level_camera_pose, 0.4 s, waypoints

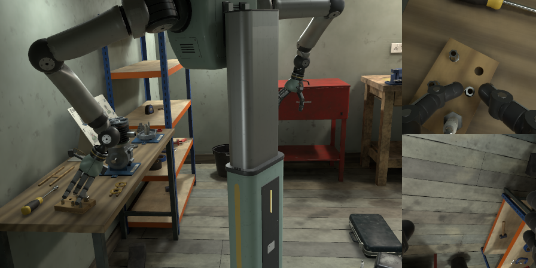R 419 394 1837, -23 96 13, -96 -21 -18, 117, tips 0 -68 145, 23 67 147, 0 67 147, -23 67 147. L -478 535 1248, -58 81 -5, -8 1 100, 15, tips 0 19 144, 23 -99 132, 0 -14 146, -23 -101 130. Base. Camera 596, -1 27 96, 100 5 0
R605598709477596513404479482117t500500500i500500500m500500500r500500500 L381634562442581495492501600015t500500500i500500500m500500500r500500500 B500500500

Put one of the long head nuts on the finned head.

R605598709477596513404479482118t500499500i500499500r500499500 L380638562442581496493500600018t500499501i500496496m500497501r500498498
